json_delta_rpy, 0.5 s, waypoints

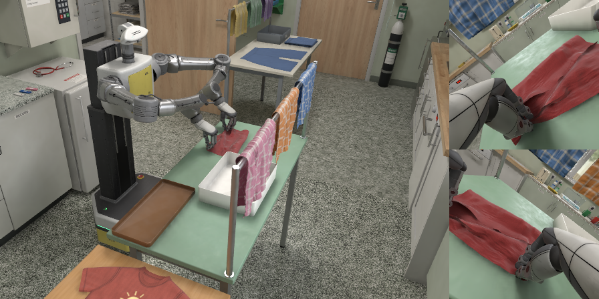R 577 -83 837, 2 2 -100, 100 0 2, 0, tips 17 42 136, 25 54 136, 7 52 136, -11 52 132. L 588 130 837, 2 -2 -100, -100 0 -2, 0, tips 16 -37 135, 25 -52 135, 6 -52 136, -11 -52 132. Base. Camera 1291 -1656 1847, -32 80 -51, 92 39 4

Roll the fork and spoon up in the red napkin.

{"right": {"position": {"x": 2.6, "y": -1.1, "z": -4.0}, "rotation": {"roll": -0.2, "pitch": 0.0, "yaw": -0.1}, "thumb": {"thumb_x": 4.5, "thumb_y": 32.6, "thumb_z": -14.7}, "index": {"index_x": -5.0, "index_y": -17.0, "index_z": -7.0}, "middle": {"middle_x": -1.0, "middle_y": -9.0, "middle_z": -5.0}, "ring": {"ring_x": 0.0, "ring_y": -0.1, "ring_z": 0.0}}, "left": {"position": {"x": 1.8, "y": 0.8, "z": -4.0}, "rotation": {"roll": 0.1, "pitch": 0.0, "yaw": 0.0}, "thumb": {"thumb_x": 3.9, "thumb_y": -33.6, "thumb_z": -14.9}, "index": {"index_x": -4.9, "index_y": 14.5, "index_z": -6.8}, "middle": {"middle_x": -0.2, "middle_y": 10.0, "middle_z": -5.2}, "ring": {"ring_x": 0.0, "ring_y": -0.4, "ring_z": 0.0}}, "base": {"forward": -0.3, "left": 0.0, "turn_left": 0.0}}
